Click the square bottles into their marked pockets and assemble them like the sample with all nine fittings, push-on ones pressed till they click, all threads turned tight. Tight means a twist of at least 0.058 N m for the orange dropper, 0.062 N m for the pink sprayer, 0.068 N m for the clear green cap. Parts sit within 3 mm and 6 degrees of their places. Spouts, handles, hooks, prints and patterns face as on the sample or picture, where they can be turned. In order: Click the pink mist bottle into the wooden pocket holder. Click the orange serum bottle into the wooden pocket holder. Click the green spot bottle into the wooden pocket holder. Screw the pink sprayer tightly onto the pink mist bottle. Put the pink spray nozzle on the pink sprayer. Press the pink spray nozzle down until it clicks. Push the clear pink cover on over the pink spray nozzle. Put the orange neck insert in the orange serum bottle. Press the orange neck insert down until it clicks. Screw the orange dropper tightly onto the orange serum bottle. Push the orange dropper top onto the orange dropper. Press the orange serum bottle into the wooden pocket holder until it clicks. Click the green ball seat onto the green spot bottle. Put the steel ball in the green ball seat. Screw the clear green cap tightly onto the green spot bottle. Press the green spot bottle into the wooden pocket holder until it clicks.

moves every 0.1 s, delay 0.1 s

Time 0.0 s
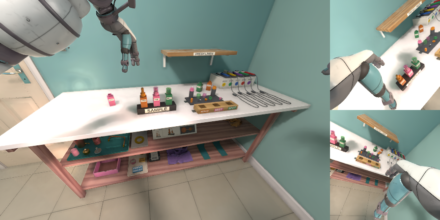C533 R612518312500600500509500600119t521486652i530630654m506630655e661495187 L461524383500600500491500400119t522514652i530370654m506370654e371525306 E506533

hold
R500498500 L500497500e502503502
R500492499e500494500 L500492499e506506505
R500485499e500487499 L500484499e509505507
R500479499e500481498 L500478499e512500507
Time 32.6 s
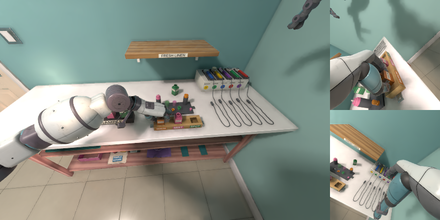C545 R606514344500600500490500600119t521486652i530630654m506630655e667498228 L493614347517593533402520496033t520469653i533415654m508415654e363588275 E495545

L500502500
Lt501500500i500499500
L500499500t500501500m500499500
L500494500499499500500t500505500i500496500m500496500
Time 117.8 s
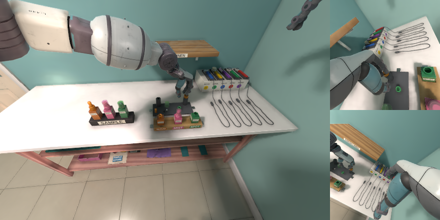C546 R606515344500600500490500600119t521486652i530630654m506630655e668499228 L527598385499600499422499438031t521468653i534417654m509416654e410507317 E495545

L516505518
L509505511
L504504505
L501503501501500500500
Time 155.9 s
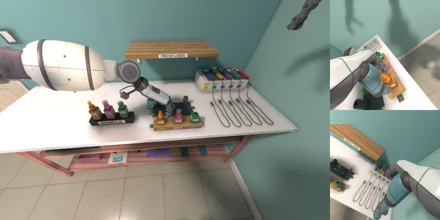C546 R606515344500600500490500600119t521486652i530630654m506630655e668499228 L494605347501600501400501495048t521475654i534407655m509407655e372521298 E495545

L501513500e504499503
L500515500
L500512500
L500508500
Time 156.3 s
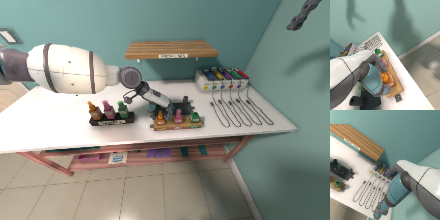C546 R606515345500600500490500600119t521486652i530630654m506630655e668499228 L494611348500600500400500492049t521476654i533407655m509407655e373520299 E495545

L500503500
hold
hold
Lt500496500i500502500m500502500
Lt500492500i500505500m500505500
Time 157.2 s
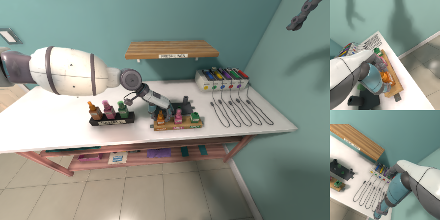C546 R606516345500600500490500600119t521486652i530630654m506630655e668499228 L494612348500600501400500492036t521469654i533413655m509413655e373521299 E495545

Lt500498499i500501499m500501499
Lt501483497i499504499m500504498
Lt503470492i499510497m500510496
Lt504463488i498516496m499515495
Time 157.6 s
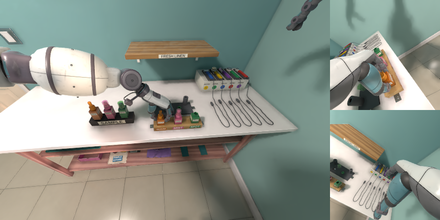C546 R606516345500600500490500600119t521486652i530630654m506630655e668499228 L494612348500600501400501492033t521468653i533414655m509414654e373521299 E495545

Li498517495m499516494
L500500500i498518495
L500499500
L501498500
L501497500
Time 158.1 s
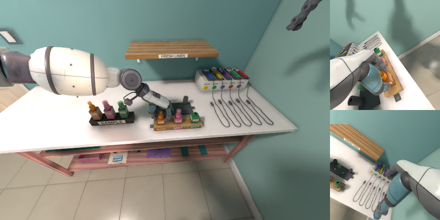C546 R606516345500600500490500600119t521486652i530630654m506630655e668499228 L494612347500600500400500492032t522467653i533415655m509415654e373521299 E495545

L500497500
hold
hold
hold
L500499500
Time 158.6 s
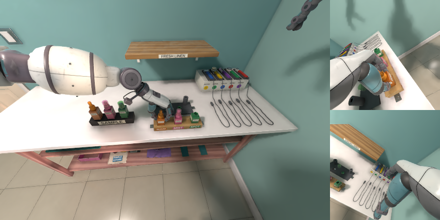C546 R606516345500600500490500600119t521486652i530630654m506630655e668499228 L494611348500600500400500492032t522467653i534415655m509415654e373521299 E495545

hold
L501501500
L501505500
L500509500
L500511500
L500515500
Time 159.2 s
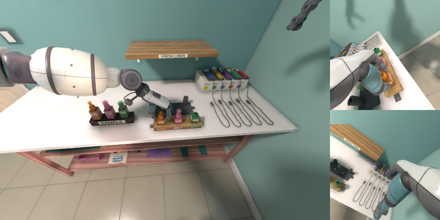C546 R606516345500600500490500600119t521486652i530630654m506630655e668499228 L494612348500600501400500492032t522467653i534415654m509415654e373522299 E495545

L500518500e504504504
L500518500e504502504
L501518500499500501500e503504504
Le501508502
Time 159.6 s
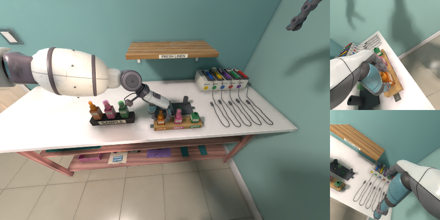C545 R606515345500600500490500600119t521486652i530630654m506630655e668499229 L494613348501600501400501492031t521468653i533416654m509416653e374521300 E495545

hold
hold
hold
L500511500t502482495i499508498m500507498
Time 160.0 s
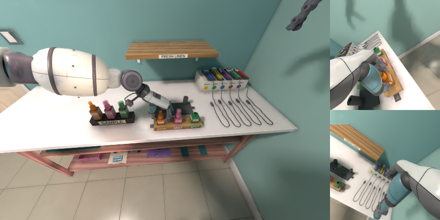C545 R606515345500600500490500600119t521486652i530630654m506630655e668500229 L494613348500600501400500491031t521468653i533416654m509416653e374521300 E495545

L500505500t501500500i500501500m500501500
L500504500t500501500i500499500m500499500
L500503500500500500500
L499502499t500499500i500499500m500499500
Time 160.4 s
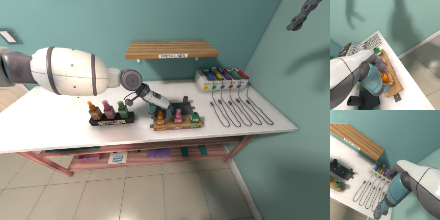C546 R606516345500600500490500600119t521486652i530630654m506630655e668499228 L494613348500600500400500492035t522471653i533416654m509416653e373521299 E495545

L500499499t500499500i500499500m500499500
L500495500t500504500i500495500m500495500
L501489503t500507500i500491501m500491501
L503482511t500507500i500493501m500493501e503492501
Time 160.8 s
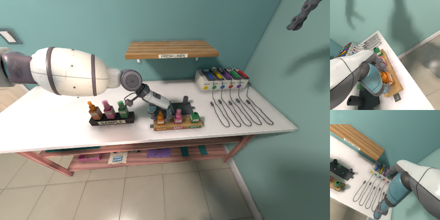C546 R606515345500600500490500600119t521486652i530630654m506630655e668499228 L494612348500600501400500491038t521472653i533413654m509413653e373521299 E495545

L506480520t500503500i500497500m500497501e509493506
L512487532e518499514
L518497541i500501500e526506521
L524508543e532512524
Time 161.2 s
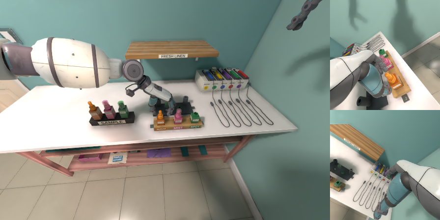C545 R606515345500600500490500600119t521486652i530630654m506630655e668499228 L496605355500600501400500491050t521477653i533407654m509407654e377519302 E495545

L528513541500499500500e535513525
L532518535
L535518530501499500500
L535518521e536513520
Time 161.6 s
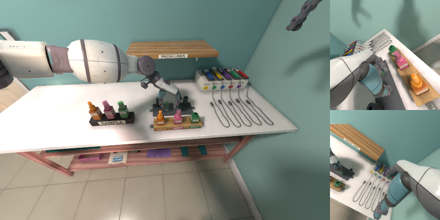C546 R606516345500600500490500600119t521486652i530630654m506630655e668499228 L507610371500600499400500491050t521477653i533408655m509407654e391525312 E495545

L532515516e531507515
L524512509e524505511
L517508505e516505507
L509506501501499500500
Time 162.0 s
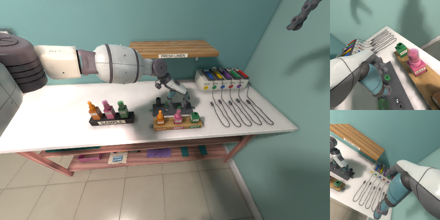C546 R606515345500600500490500600119t521486652i530630654m506630655e667499228 L520616378500600500400500490050t521477653i533408655m509407654e404529319 E495545

L504503500
hold
hold
hold
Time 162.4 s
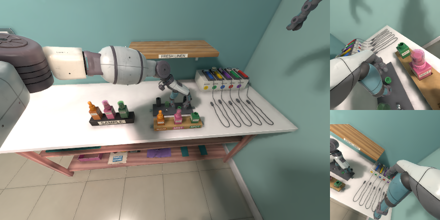C546 R606515345500600500490500600119t521486652i530630654m506630655e668499228 L522617379500600501401500490050t521477653i533408655m509407654e406530320 E495545

L501504500t500498500i500502500m500502500
L501508500t500495500i500506500m500505500
L501511500t500491500i500509500m500508500
L500511500t500489500i500506500m500510500
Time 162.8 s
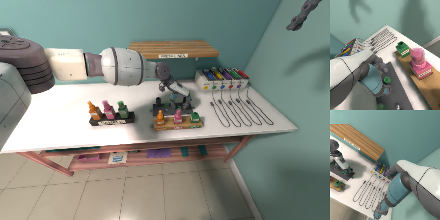C546 R606516345500600500490500600119t521486652i530630654m506630655e668499228 L522619379500600501401500490043t521474653i533411655m509410654e407531320 E495545

L500508500t500496500i500506500m500505500
L500505500t500497500i500504500m500505500
Lt500498499i500502499m500501499
Lt501487497i499506498m500507498
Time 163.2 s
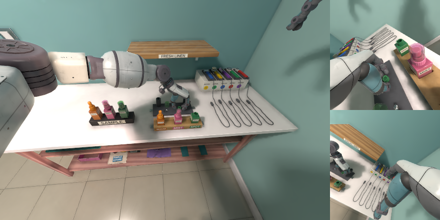C546 R606516345500600500490500600119t521486652i530630654m506630655e668499228 L523622379500600501401500490028t521467653i533419655m509418654e407533320 E495545

Lt500499500i500501500m500501500
Lt500496499i500502500m500502500
Lt501487496i499507498m499506498
Lt500500501i501500500m500501500
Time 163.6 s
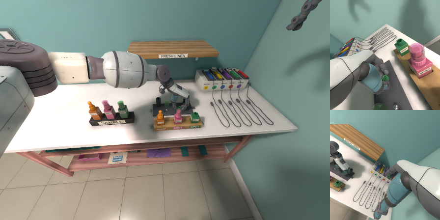C546 R606516345500600500490500600119t521486652i530630654m506630655e668499228 L523622379500600501401500490020t522461652i533421654m509421654e407533320 E495545

Lt500498500i500501500m500502500
Lt501492498i500504499m500504499
Lt501487496i499507498m500507498
Lt500495499i500503500m500503499
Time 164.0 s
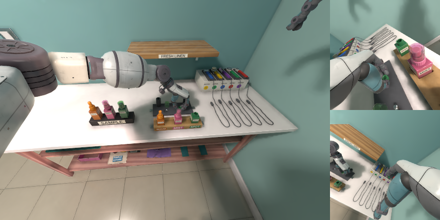C546 R606516345500600500490500600119t521486652i530630654m506630655e668499228 L523622379500600501401500490012t522457651i533424653m509424653e407533320 E495545

L500497499t500495499i499504499m500504499
L501492498t500494498
L504484494t500492498i499505499m500505499e499488499
L508477487e501480499
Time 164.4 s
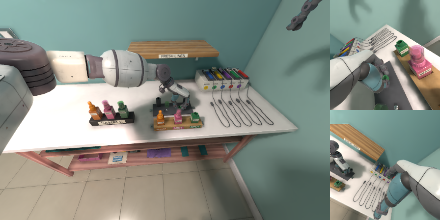C546 R606516345500600500490500600119t521486652i530630654m506630655e668499228 L523620378500600501401500490012t522457652i533424654m509425653e407532320 E495545

L513470480500501500500e500473497
L517465474t501491498i499505499m499505498e502470497
L520467468m499506498e504468496
L523471464e508468497
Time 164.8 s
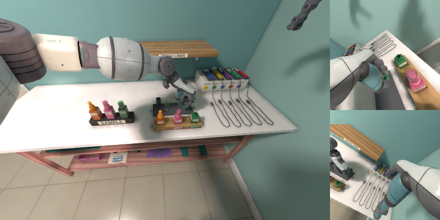C546 R606515345500600500490500600119t521486652i530630654m506630655e668499228 L529607370500600501400500490011t522457652i533425654m509425654e407522319 E495545

L524476465t501488497i499507498m500506498e509470497
L522485467t501486495m500507497e512478499
L518494473499501500500t501484495i499508498m500508497e511485500
L513501480i499508497
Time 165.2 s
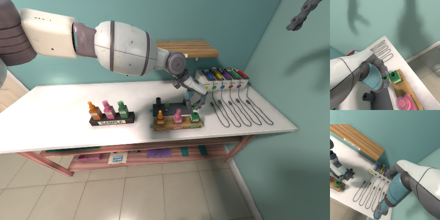C546 R606516345500600500490500600119t521486652i530630654m506630655e668499228 L538599356500600501400500491010t522456652i533425654m508426654e411510318 E495545

L509503489i499510497m500509496
L504504494
L501502498
hold
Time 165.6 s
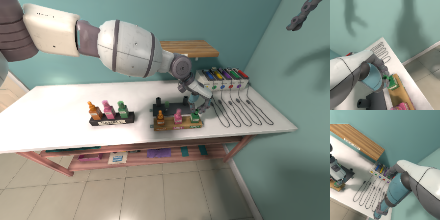C546 R606516345500600500490500600119t521486652i530630654m506630655e668499228 L541600352500600501400500491010t522456652i534426654m509426654e414508318 E495545

hold
L500502501501500498500
L499503501501500496500
L498506501
L499506501
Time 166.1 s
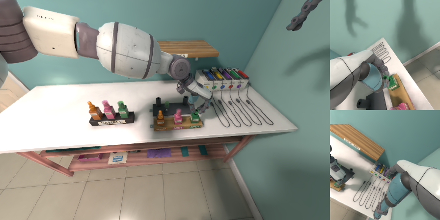C546 R606516345500600500490500600119t521486652i530630654m506630655e668499228 L541601352502600501400502491010t522456652i534426654m509426654e412510318 E495545

L500508500
L501509500
L500514500
L500514500e504503502
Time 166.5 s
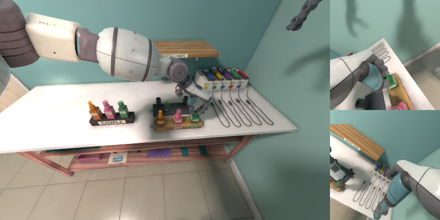C545 R606516345500600500490500600119t521486652i530630654m506630655e668499228 L541604352503600501400504491010t522457652i534426654m509427653e412512319 E495545

L499518500i498507497m500506498
L499521501
L499521501
hold
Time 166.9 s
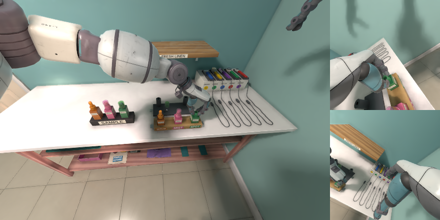C545 R606515345500600500490500600119t521486652i530630654m506630655e668500229 L541605353505600503400505491011t522459653i533428653m509427651e412512320 E495545

hold
L500512500t501490497i500503499m500503500
L500505500t500499500i500501500m500501500
L501504500499500501500t500501500i500499500m500499500
L500503500t500501500
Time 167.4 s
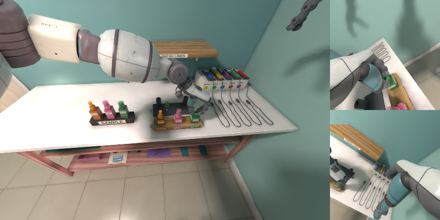C545 R606516345500600500490500600119t521486652i530630654m506630655e668499228 L541604352504600502400504491011t522459653i534427653m509427651e412512319 E495545

L500502500t500501500i500499500m500498500
L500501500t500501500i500498500m500498500
L500495501t500502500i500498500m500496501
L497489503500501500500t500502500i499498500e498495498
